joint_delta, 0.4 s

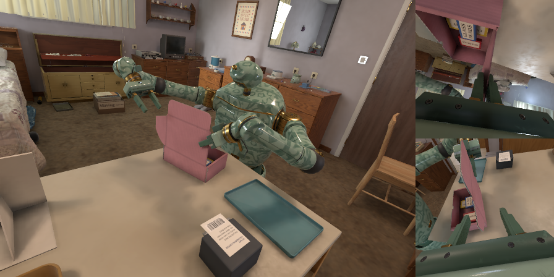R joints 124 44 -74 67 -78 107 -90, 650 -191 238, -1 80 -59, 100 1 0, 62. L joints 107 37 -61 90 -89 87 -62, 616 62 168, 0 -79 -61, 100 1 0, 7. Torso joints 93. Base. Camera 1215 465 550, -75 -49 -45, -59 80 13

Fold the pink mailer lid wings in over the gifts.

R439494495486496461459500 L500501500501500500502493 B500500500
